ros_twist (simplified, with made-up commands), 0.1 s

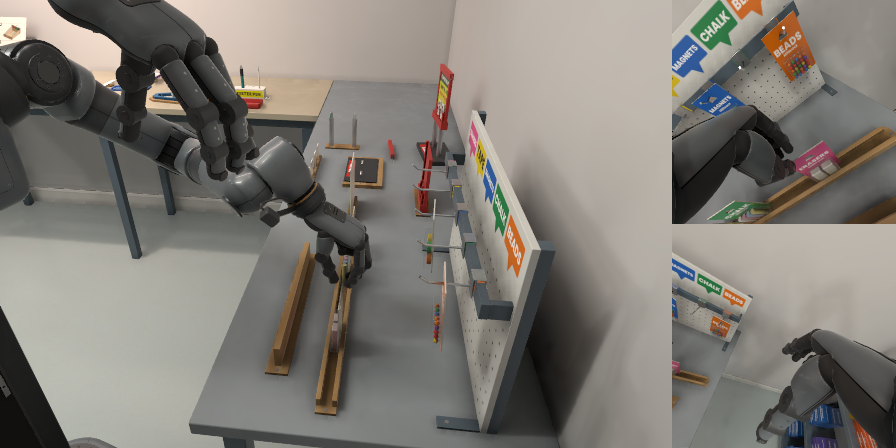R 540 22 486, 0 0 -100, 100 0 0, 96, tips 17 -13 122, 29 106 123, 6 107 125, -18 107 121. L 580 306 140, 0 -1 -100, -96 -28 0, 9, tips 17 -34 124, 25 -60 125, 6 -60 124, -13 -40 66. Base. Camera 809 -277 638, -32 78 -53, 92 39 1

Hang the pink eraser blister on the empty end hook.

right_twist: {linear: {x: 0.000, y: 0.000, z: 0.000}, angular: {x: 0.00, y: 0.00, z: 0.00}}
right_gripper: {position: 0.096}
right_thumb: {thumb_x: 0.000, thumb_y: 0.000, thumb_z: 0.000}
right_index: {index_x: 0.000, index_y: 0.000, index_z: 0.000}
right_middle: {middle_x: 0.000, middle_y: 0.000, middle_z: 0.000}
right_ring: {ring_x: 0.000, ring_y: 0.000, ring_z: 0.000}
left_twist: {linear: {x: 0.000, y: 0.000, z: 0.000}, angular: {x: 0.00, y: 0.00, z: 0.00}}
left_gripper: {position: 0.009}
left_thumb: {thumb_x: 0.000, thumb_y: 0.000, thumb_z: 0.000}
left_index: {index_x: 0.000, index_y: 0.000, index_z: 0.000}
left_middle: {middle_x: 0.000, middle_y: 0.000, middle_z: 0.000}
left_ring: {ring_x: 0.000, ring_y: 0.000, ring_z: 0.000}
cmd_vel: {linear: {x: 0.000, y: 0.000}, angular: {z: 0.00}}
